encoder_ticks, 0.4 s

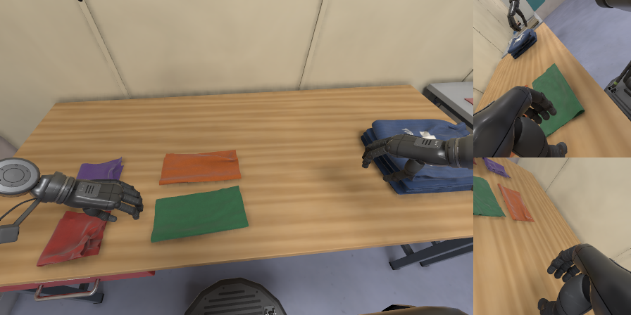R joints 87 105 -93 117 118 -43 -43, 348 -399 972, 14 12 -98, 75 64 18, 41, tips 14 19 124, 21 75 125, 4 75 126, -13 76 122, -28 78 109. L joints 43 78 -57 115 117 -58 -68, 325 259 890, 0 -12 -99, -5 99 -12, 45, tips 15 -17 124, 21 -77 125, 4 -77 125, -13 -77 122, -27 -80 109. Torso joints 303. Base. Head -6 49. Camera 83 -8 1389, 63 -7 -77, -10 -99 0
3035,3237,989,3379,3389,1564,1559,41,14,19,124,21,75,125,4,75,126,-13,76,122,-28,78,109,2533,2940,1403,3352,3377,1393,1271,45,15,-17,124,21,-77,125,4,-77,125,-13,-77,122,-27,-80,109,303,0,0,2048,1983,2601

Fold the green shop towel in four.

3035,3237,989,3379,3389,1564,1558,41,15,19,124,21,74,125,4,75,126,-13,75,122,-28,77,109,2570,2813,1358,3369,3156,1394,1477,44,15,-17,124,21,-77,125,4,-76,125,-13,-78,122,-27,-80,109,303,0,0,2048,1983,2601
